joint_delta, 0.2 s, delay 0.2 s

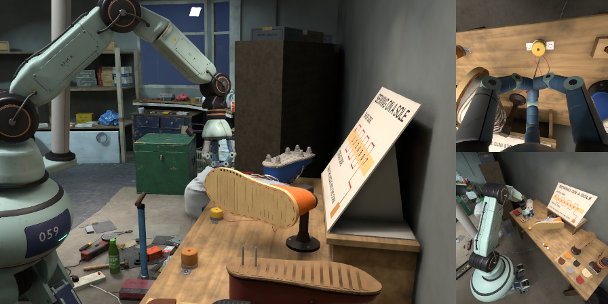R joints -49 36 91 -22 53 -3, 376 370 163, 11 -17 -98, 42 90 -11, 0, tips 0 -5 134, 6 4 135, -5 4 134. Torso joints 278. Base. Camera 875 -725 505, -38 89 -23, 92 39 0

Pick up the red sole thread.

R504508518492475509500t500506496i493495494m506495495 B500500500
